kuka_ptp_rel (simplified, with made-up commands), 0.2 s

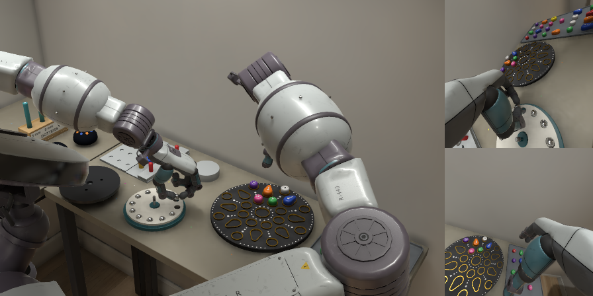R joints 145 28 -88 99 73 -86 72, 791 27 279, 0 0 -100, 100 0 0, 119, tips 21 -14 152, 30 130 154, 6 130 155. L joints -10 112 39 129 72 -49 48, 633 277 53, -8 3 -100, -95 31 8, 1, tips 24 -42 133, 27 -72 135, 9 -55 81. Torso joints 280. Camera 20 -719 962, 51 67 -54, 80 -60 2

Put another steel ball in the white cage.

R: PTP_REL {A1 -0.01, A2 0.06, A3 0.01, A4 0.03, A5 0.01, A6 0.03, A7 -0.02}
L: PTP_REL {A1 -0.52, A2 0.14, A3 -0.11, A4 0.25, A5 -1.28, A6 0.43, A7 1.16}
L: GRIP(0.0)
